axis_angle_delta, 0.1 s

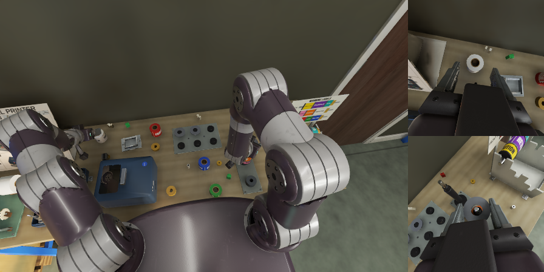R 391 -276 188, 49 -52 -70, -71 -71 3, 57. L 603 438 121, 66 0 -75, 0 -100 0, 71. Base. Camera 12 -10 902, 52 -9 -85, -16 -99 0

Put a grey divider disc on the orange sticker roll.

right position: -0.2 0.2 -1.4; rotation: -0.73 -0.68 -0.05 1.8; gripper: 5.3
left position: 0.0 0.0 0.0
base: 0.0 0.0 0.0
